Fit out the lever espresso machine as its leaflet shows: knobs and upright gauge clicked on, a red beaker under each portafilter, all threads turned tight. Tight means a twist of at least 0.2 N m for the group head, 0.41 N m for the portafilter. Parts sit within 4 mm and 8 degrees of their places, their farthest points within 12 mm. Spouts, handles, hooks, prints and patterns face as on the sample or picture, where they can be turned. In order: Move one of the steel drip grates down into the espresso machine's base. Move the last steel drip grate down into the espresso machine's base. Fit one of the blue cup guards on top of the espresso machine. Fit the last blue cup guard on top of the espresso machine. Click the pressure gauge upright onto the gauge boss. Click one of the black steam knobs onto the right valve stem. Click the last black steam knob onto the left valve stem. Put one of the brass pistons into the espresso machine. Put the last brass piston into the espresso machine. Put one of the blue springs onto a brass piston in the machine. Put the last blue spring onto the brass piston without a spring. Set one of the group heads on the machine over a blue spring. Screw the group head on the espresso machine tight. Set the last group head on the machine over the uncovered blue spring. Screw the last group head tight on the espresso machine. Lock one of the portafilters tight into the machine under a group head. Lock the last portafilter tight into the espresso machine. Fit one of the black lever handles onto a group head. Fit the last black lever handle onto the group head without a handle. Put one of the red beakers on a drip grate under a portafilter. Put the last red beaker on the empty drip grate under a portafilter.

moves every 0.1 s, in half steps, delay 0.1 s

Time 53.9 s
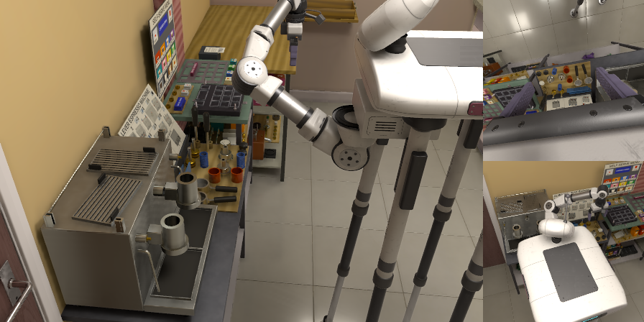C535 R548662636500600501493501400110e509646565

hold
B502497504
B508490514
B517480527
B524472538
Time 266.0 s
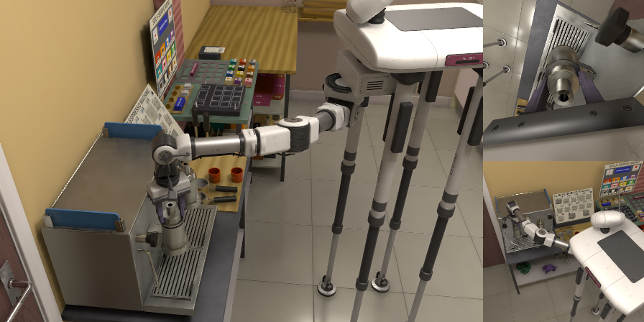C535 R452729507499600499408499460052e539676533

R500500500500622500500
R500500500498622500500
R500500500498622500500
R500498500498622500500
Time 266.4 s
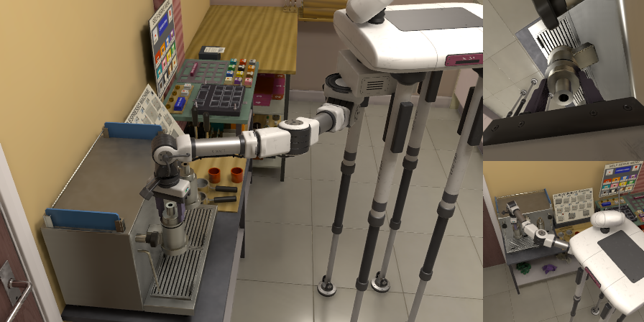C535 R452729507498600500411499545052e540678532

R500498500498622500500
R500498500498622500500
R500498500498622500500
R500498500498624500500
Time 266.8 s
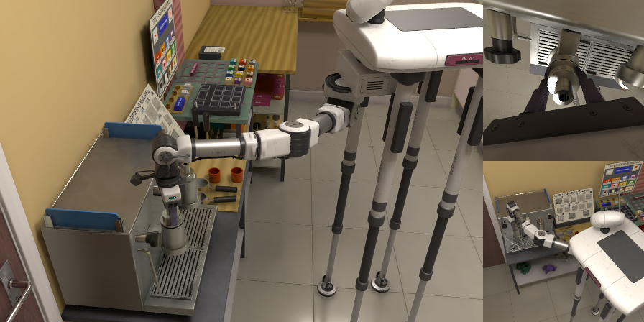C535 R452729507499600500480500598052e540679532

R500498500498624500500
R500498500498622500500
R500498500498622502500
R500498500498622502500
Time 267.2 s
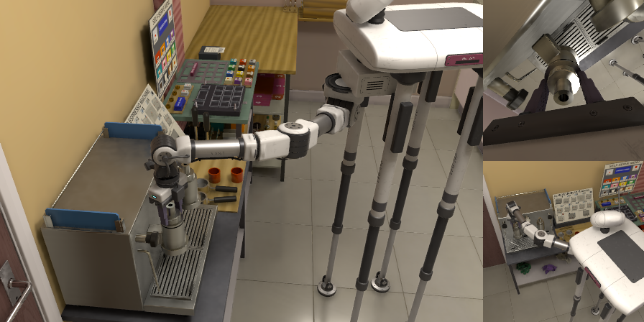C535 R452729507499600500564500577052e539680532

R500498500498622502500
R500498500498622502500
R500498500498622502500
R500498500498622502500
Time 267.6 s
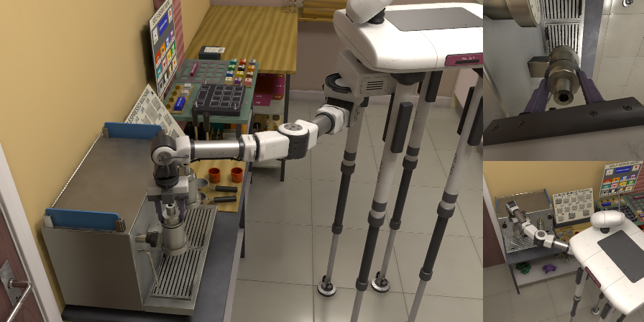C535 R452729507500600500600500498052e539681532

R500498500500622502500
R500498500500622502500
R500498500500614502511
R500498500500574502500
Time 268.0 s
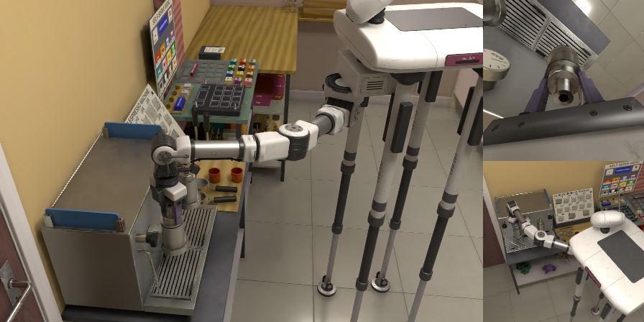C535 R452729507499600499561500421052e539681532

hold
hold
R500500500502492500500
R500500500502450500500
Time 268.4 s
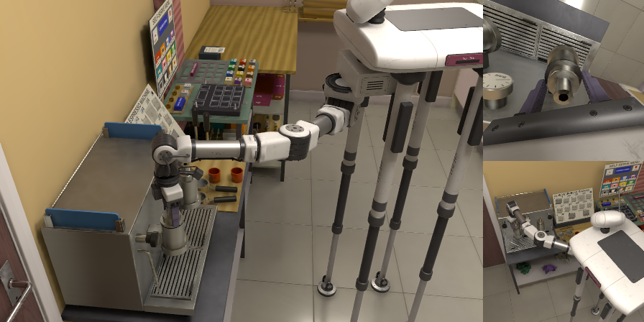C535 R452728507499600499543500410063e539681532

R500500502500404500500
R502500500500382500500
R500500500500378500500
R500500500500378500500
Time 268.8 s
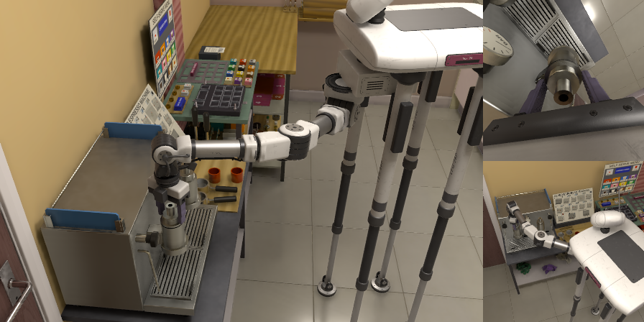C535 R452729507499600499590501457063e539681532

R498500500500378502500
R500500500502378502500
R500500500502378500500
R500500500502378500500
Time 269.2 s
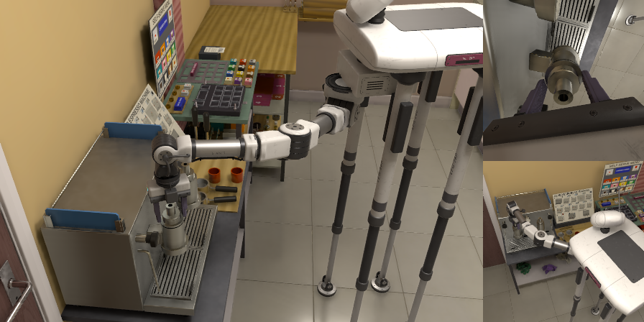C535 R452729507498600500590502543063e540680532

R500500500500386500500
R502500500500426500500
hold
R500500500500496500500
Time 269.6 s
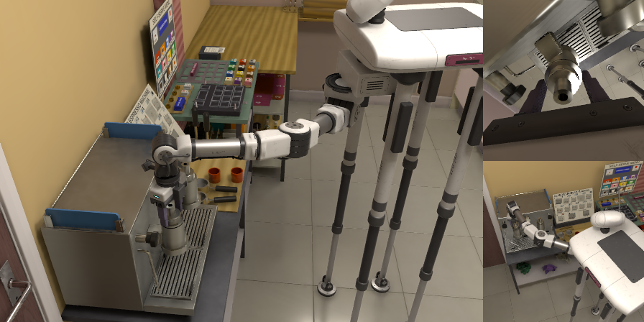C535 R452729507499600499545501590063e539679532

hold
R500500500500492500500
R500500500500450500500
R500500500500406500500
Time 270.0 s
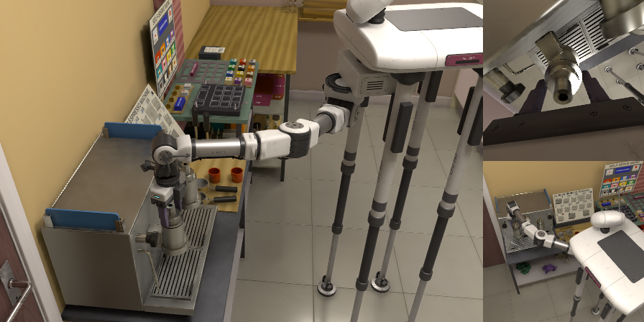C535 R452729507499600499538501592063e539679532

R500500500502384500500
R500500500502378500500
R500498500500378500500
R498498500500378500500
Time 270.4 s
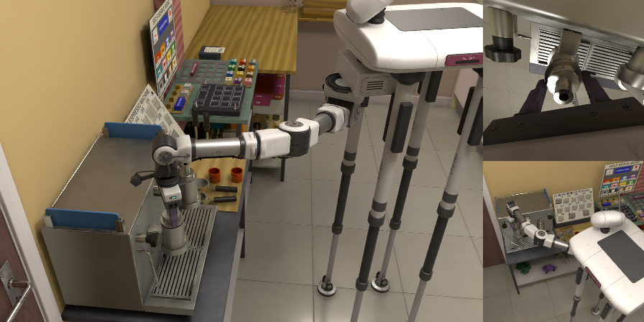C535 R452729507499600500457500590063e539679532

R500500500500378500500
R500500500500378500500
R500500500500378500500
R500500500500378500500
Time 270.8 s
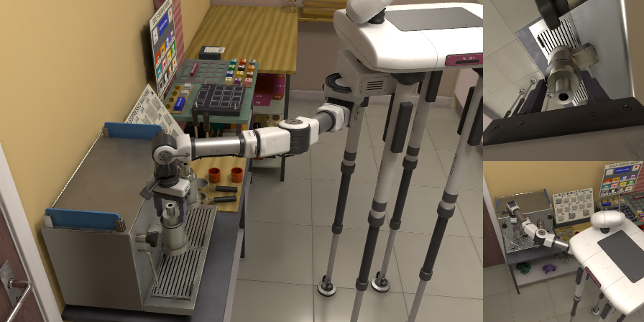C535 R452728507499600499403499523063e539677532

R500500500500378500500
R500500500500386502460
R500500500500426502460
R500500500502472500460
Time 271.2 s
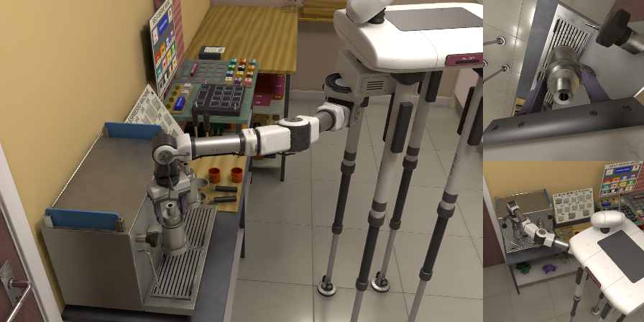C535 R452729507498600499418498443063e540676533

R500500500
R500500500500500500460
R500500500500500500490
R500500500500508500490
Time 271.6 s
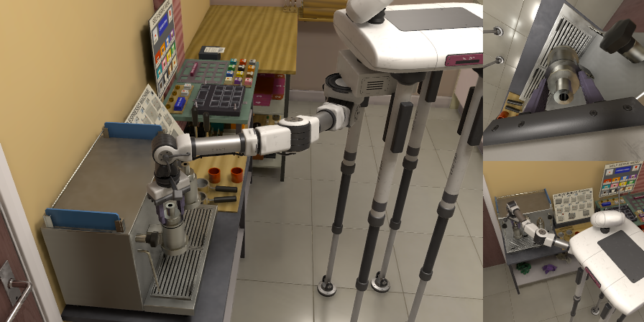C535 R452728507498600500421498439052e540676533

R500500500500550500490
R500500500498596500500
R500500500498618500500
R500500500498622500500
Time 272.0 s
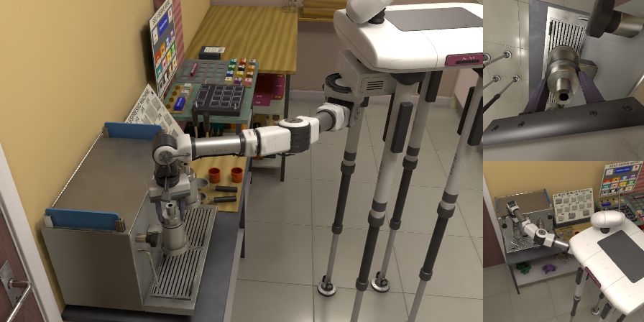C535 R452729507498600500402498480052e540676532

R500500500498622500500
R500500500498622500500
R500500500498622500500
R500500500498622500500
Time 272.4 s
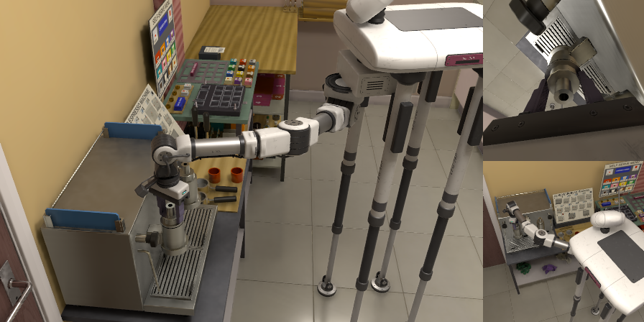C535 R452729507499600500423499564052e539678532

R500500500498622500500
R500500500498622502500
R500500500498622502500
R500500500498622502500
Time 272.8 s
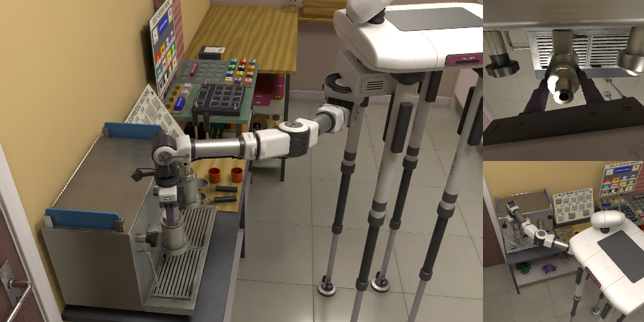C535 R452729507499600500502500600052e539679532

R500500500498622502500
R500500500498624502500
R500500500498624502500
R500500500498622502500
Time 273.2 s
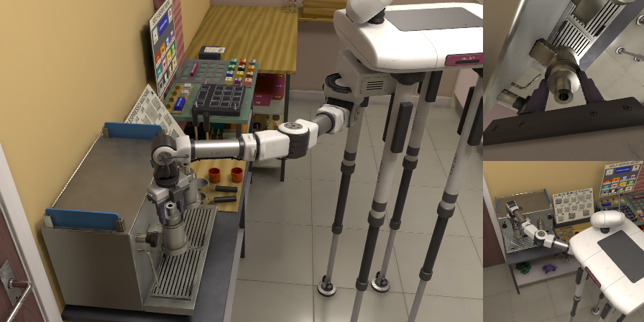C535 R452729507499600500580500560052e539680532

R500500500498622502500
R500500500498622502500
R500498500498622504500
R500498500500622504500
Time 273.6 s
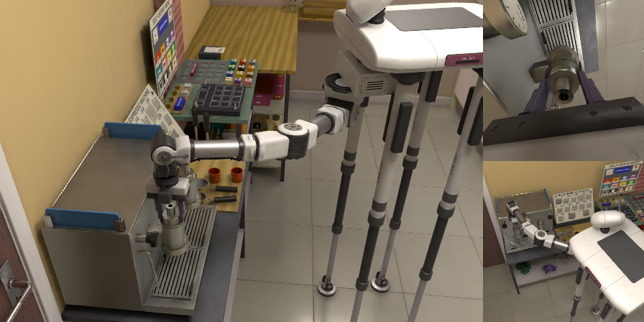C535 R452729507500600500597500475052e538681532

R500498500500622502500
R500498500500614502511
R500498500500572502500
R500498500500528502500
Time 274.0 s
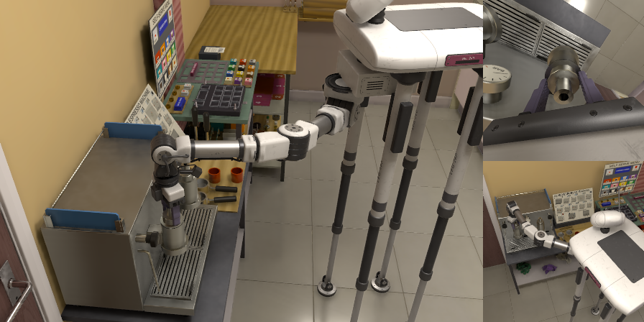C535 R452729507499600499547499412054e539681532

hold
R500502500502492500500
R500502500502450500500
R500500500500404500500
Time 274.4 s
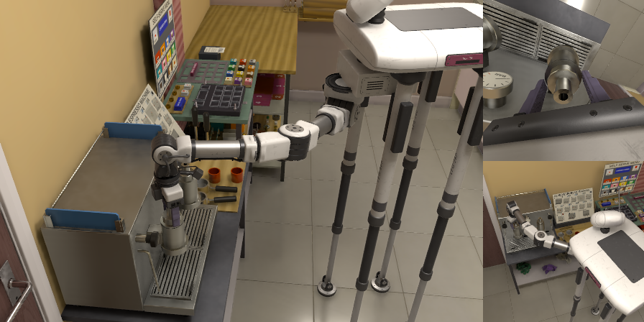C535 R452729507499600500548500412063e539681532

R500500500500382500500
R500500500500378500500
R500500500500378502500
R500498500500378502500
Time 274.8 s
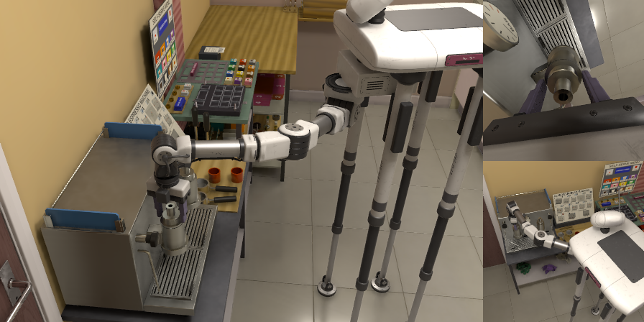C535 R452729507499600499597501478063e539681532

R500498500502378500500
R500500500502376500500
R500502500500378500500
R500500500500378500500
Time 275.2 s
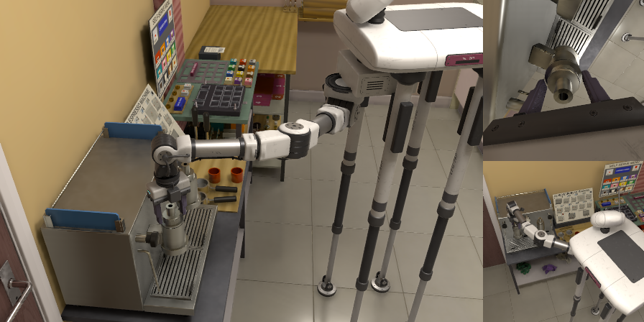C535 R452729507499600499578501563063e539680532

R500500500502378500500
R500500500502378500500
R500500500500378500500
R500500500500378500500
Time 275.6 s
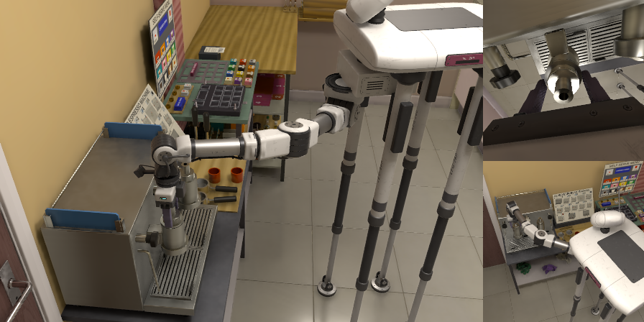C535 R452729507499600500500500600063e539679532

R500500500500378502500
R500500500500376502500
R500498500500376500500
R500498500502378500500
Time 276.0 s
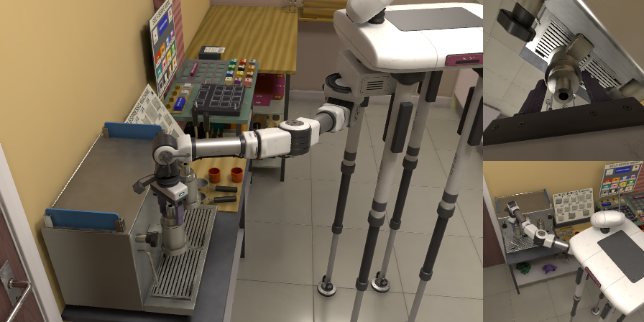C535 R452729507498600499422499562063e540678532

R500500500502378500500
R500502500502378500500
R500500500500378500500
R500500500500386500500
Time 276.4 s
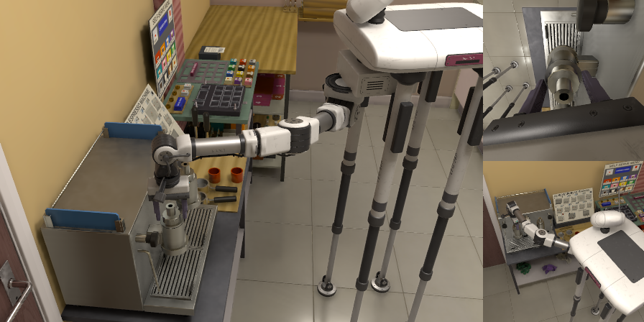C535 R452729507498600500403498478063e540677532

R500500500500428500500
R500500500500472500500
hold
hold
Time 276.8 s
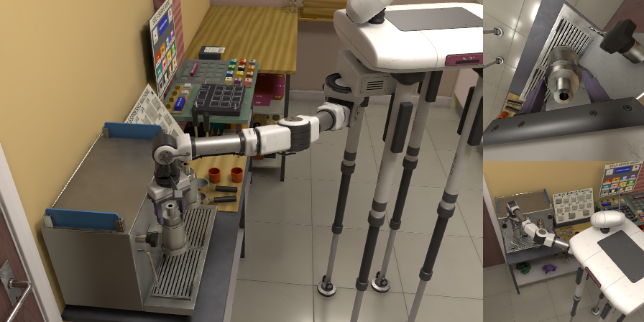C535 R452729507498600499421498438063e540675533

R500500500500502500460
R500500500500502500460
R500500500500500500460
hold
R500500500500500500460
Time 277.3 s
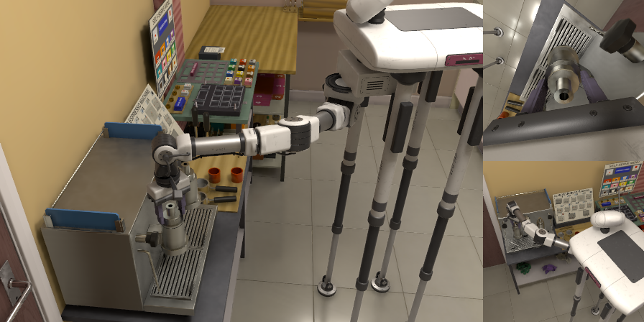C535 R452729507498600499421498439052e540675533

R500500500500500500490
R500500500500508500490
R500500500500550500490
R500500500500596500500
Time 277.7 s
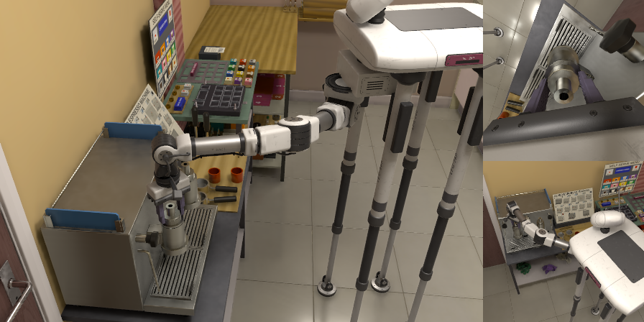C535 R452729507498600499420498440052e540676533

R500500500500618500500
R500500500498620500500
R500500500498622500500
R500500500498622500500
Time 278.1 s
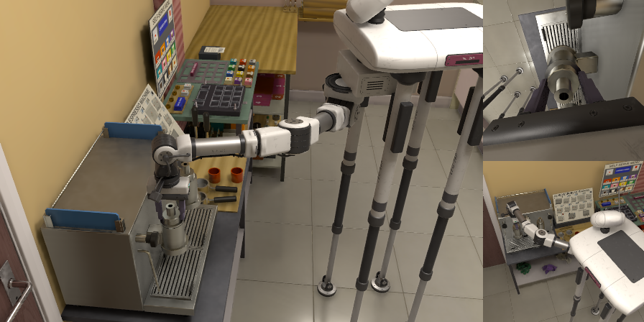C535 R452729507498600500401498514052e540677532

R500500500498622500500
R500500500498622500500
R500500500498622500500
R500498500498622500500
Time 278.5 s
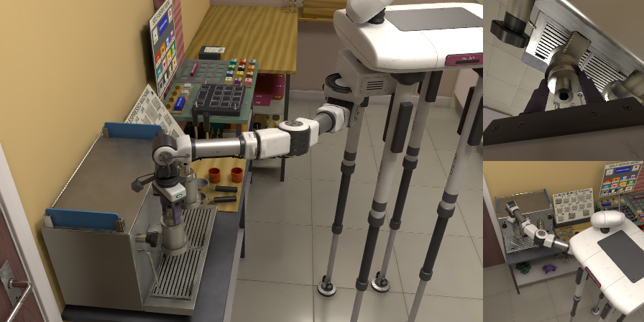C535 R452729507499600500449499586052e539678532

R500498500498622502500
R500498500498624502500
R500498500498624502500
R500498500498622502500
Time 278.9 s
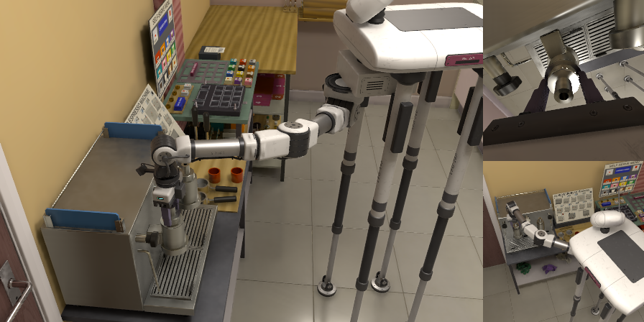C535 R452729507499600501535500594052e539680532

R500498500498622502500
R500498500498622502500
R500498500498622504500
R500498500498622504500
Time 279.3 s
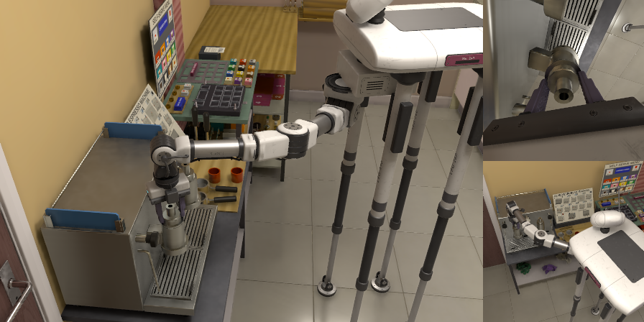C535 R452729507500600500595500531052e538680532

R500498500500622504500
R500498500500622504500
R500498500500622502500
R500498500500614502511
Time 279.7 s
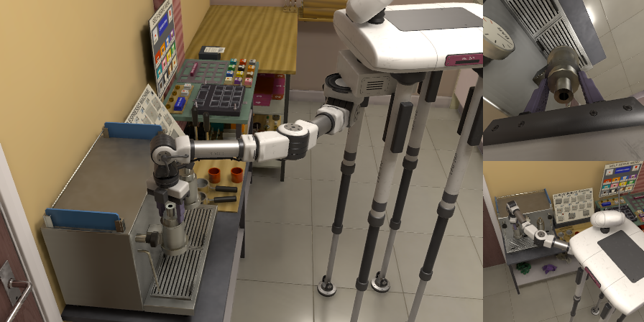C535 R452729507500600499583500445052e539681532

R500498500502574502500
hold
R500498500502504502500
hold
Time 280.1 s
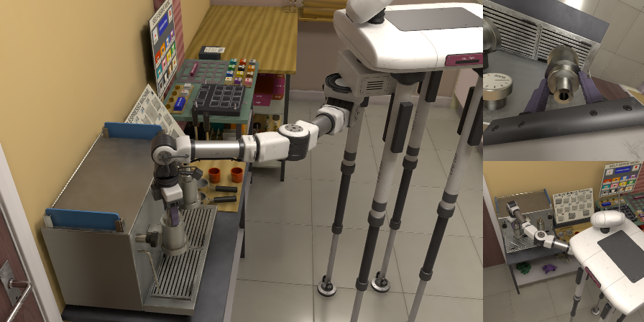C535 R452729507499600499542499409058e539681532

hold
R500500502500492500500
R500500500500452500500
R500500500500408500500
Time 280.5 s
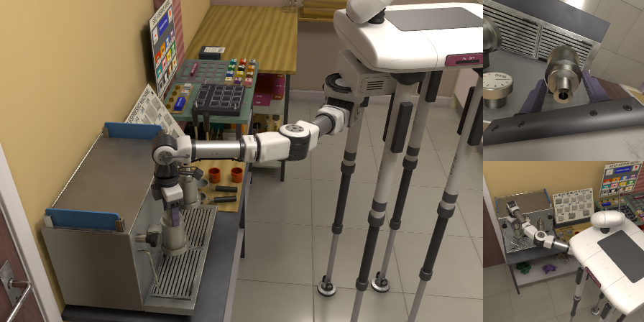C535 R452729507499600499544500410063e539681531

R500500500500384500500
R500500500502380500500
R500500500502382502500
R500500500500382500500
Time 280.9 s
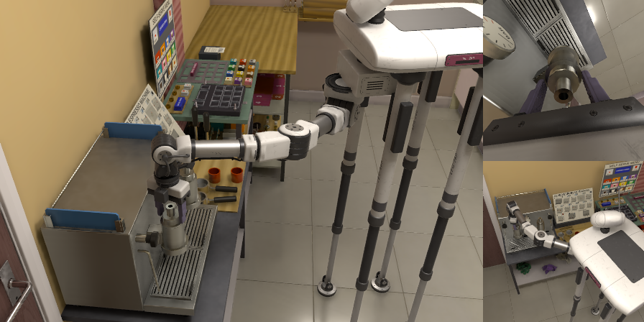C535 R452729507499600500594501465063e539681532

R500498500500380500500
R500500500500380500500
R500500500502382500500
R500500500502382500500
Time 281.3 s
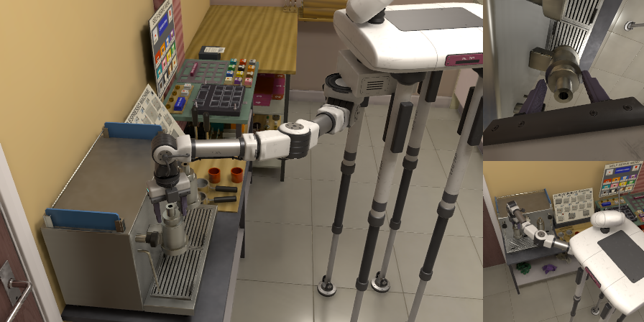C535 R452729507499600499587502550063e539680532

R500500500500380500500
R500500500500380500500
R500500500500382500500
R500500500500382500500
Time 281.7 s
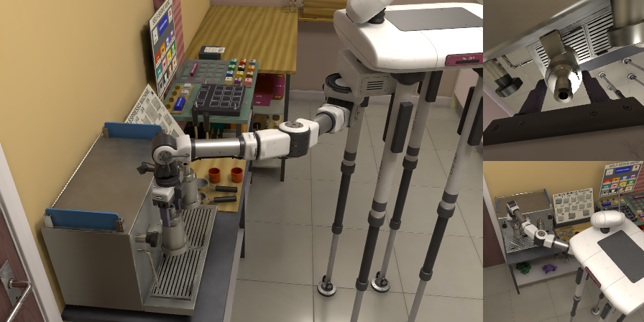C535 R452729507499600500518501598063e539679532

R500500500500380502500
R500500500500388502460
R500500500500430500460
R500500500500474500460
